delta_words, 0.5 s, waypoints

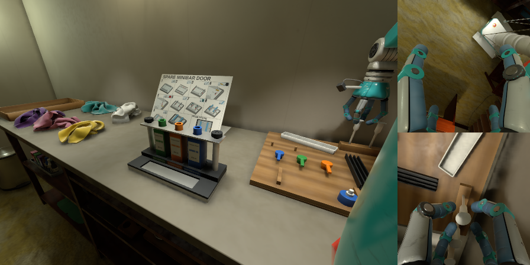R 559 172 517, -1 100 0, 87 0 50, 36, tips 0 -25 123, 24 0 123, 0 24 123, -25 0 123. L -403 -111 -119, 0 100 0, 70 0 71, 126, tips 0 73 123, 73 0 123, 0 -73 123, -73 0 123. Base. Head -46 23. Camera 1110, 0 39 92, 100 0 0

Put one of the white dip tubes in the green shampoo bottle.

R right 1 down 7 cw 1 tipright 1 open 1t500500500i500500500m500500500r500500500 L right 0 tipaway 0 B500500499 E501500
